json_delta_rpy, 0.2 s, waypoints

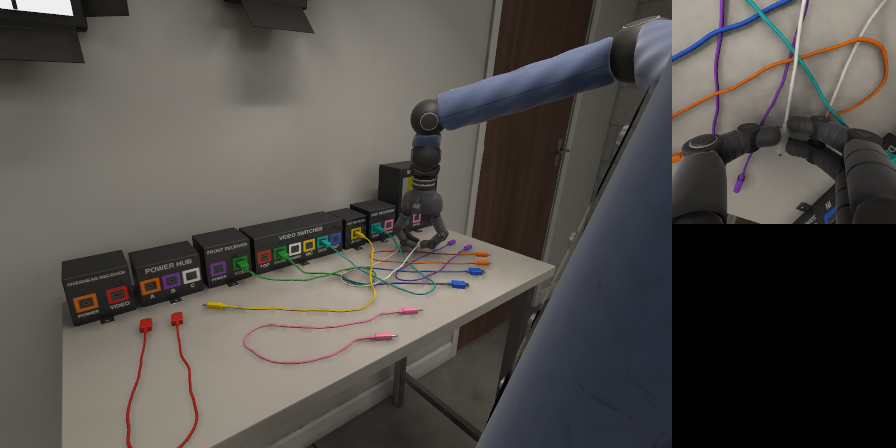R 722 -505 22, 4 -5 -100, 89 45 1, 4, tips 0 -14 157, 15 12 159, -15 12 160. Base. Camera 82 250 423, 77 -55 -33, -58 -81 0

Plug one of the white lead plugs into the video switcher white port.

{"arm": {"position": {"x": -1.2, "y": 0.6, "z": 24.5}, "rotation": {"roll": -1.9, "pitch": -0.6, "yaw": 0.0}, "grip": 0.00, "thumb": {"thumb_x": 0.0, "thumb_y": 12.0, "thumb_z": -7.4}, "index": {"index_x": 0.0, "index_y": -10.1, "index_z": -6.2}, "middle": {"middle_x": 0.0, "middle_y": -12.1, "middle_z": -6.7}}}
